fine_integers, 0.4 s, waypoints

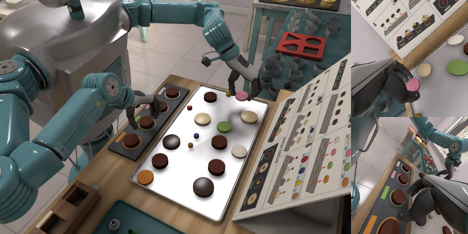R 366 -61 857, 0 0 -100, 30 95 0, 56, tips 15 11 125, 21 82 126, 4 83 126. L 599 178 858, 0 0 -100, -100 -5 0, 37, tips 15 -19 124, 21 -71 125, 4 -72 125. Base. Camera 740 -489 1403, -37 61 -70, 88 47 -6
36557,-6134,85726,-4728,-31053,-44,5635,1515,1111,12474,2128,8230,12580,443,8262,12560,59866,17777,85752,-22727,21609,-4,3739,1484,-1922,12397,2113,-7132,12547,393,-7188,12489,0,0,0

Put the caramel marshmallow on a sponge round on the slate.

38449,-9109,86131,-6690,-30687,-60,5685,1523,1101,12474,2123,8273,12576,447,8278,12561,55120,15180,86580,-19033,25007,-22,2261,1585,-2271,12397,2114,-6874,12492,394,-7067,12445,-19,2,0
